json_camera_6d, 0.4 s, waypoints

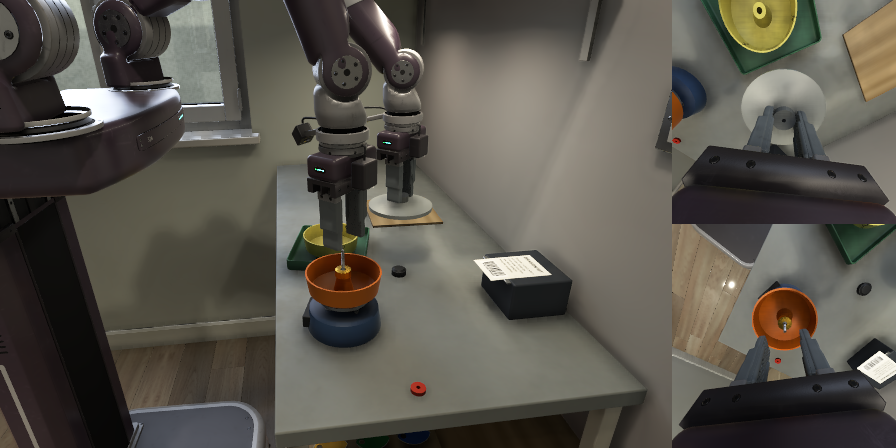R 12 14 626, 3 91 41, 62 -33 71, 44. L 124 -61 835, 3 91 42, 64 -34 69, 30. Base. Camera 437, -2 -91 -41
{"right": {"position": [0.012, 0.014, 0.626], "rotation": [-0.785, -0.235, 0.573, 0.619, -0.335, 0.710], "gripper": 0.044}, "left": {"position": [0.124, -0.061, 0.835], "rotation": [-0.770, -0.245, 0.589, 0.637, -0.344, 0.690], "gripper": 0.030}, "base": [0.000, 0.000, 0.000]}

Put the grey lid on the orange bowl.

{"right": {"position": [0.063, 0.044, 0.558], "rotation": [-0.971, -0.076, 0.226, 0.237, -0.405, 0.883], "gripper": 0.044}, "left": {"position": [0.060, -0.044, 0.709], "rotation": [-0.770, -0.244, 0.589, 0.637, -0.336, 0.693], "gripper": 0.021}, "base": [0.000, 0.000, 0.000]}
